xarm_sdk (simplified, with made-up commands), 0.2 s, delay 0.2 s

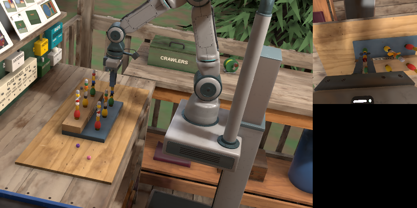R 448 70 144, -1 0 -100, -9 100 0, 12. Base. Camera 0 1448 865, 16 -86 -48, -96 -25 14
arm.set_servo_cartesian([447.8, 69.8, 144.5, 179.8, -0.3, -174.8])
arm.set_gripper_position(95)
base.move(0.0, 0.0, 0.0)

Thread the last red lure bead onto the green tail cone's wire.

arm.set_servo_cartesian([447.7, 69.8, 144.6, 179.8, -0.3, -174.8])
arm.set_gripper_position(234)
